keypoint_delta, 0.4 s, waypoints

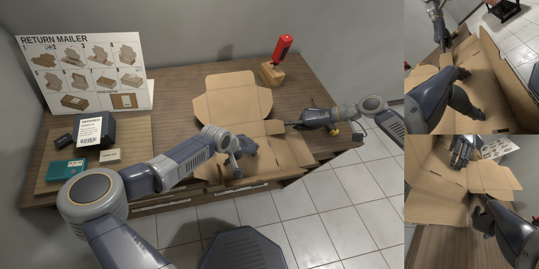R 419 641 390, -6 99 8, -97 -8 24, 0, tips 27 83 87, 27 143 97, 5 40 64, -9 31 64, -15 29 86. L 156 637 263, 0 100 1, -94 1 -35, 96, tips 15 12 123, 21 -106 124, 3 -110 125, -12 -107 122, -28 -105 102. Base. Camera 1473, 2 87 50, 100 -2 0

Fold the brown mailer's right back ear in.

R468487475485499486485498485t500500500i504503496m500500500r499505495l503500494 L502508502492496494492505493t500499500i500500501m500500500r500500500l500500500 B500500500
